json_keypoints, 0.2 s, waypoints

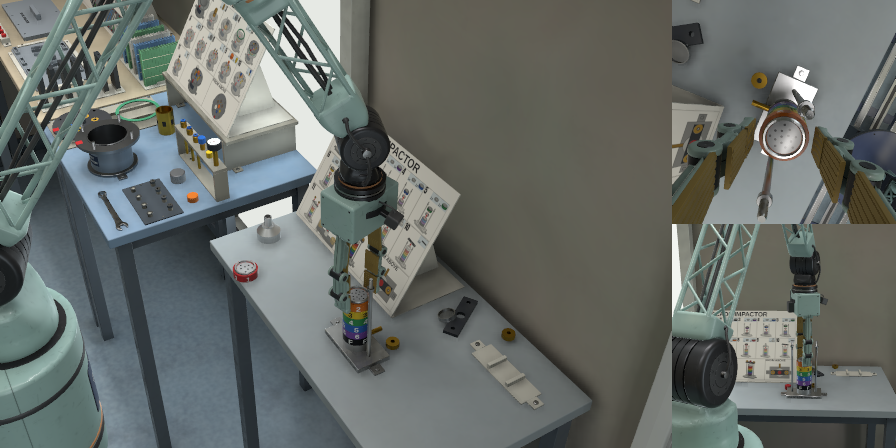R 625 -226 1002, 0 0 -100, -97 -26 0, 67. Camera 6 -1200 2047, 40 68 -61, 86 -51 0
{"arm": {"points": [624.9, -226.1, 1122.1, 667.0, -214.5, 1002.0, 582.6, -237.3, 1002.1]}}

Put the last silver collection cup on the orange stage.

{"arm": {"points": [624.9, -226.0, 1130.1, 666.9, -214.4, 1010.0, 582.5, -237.4, 1010.1]}}
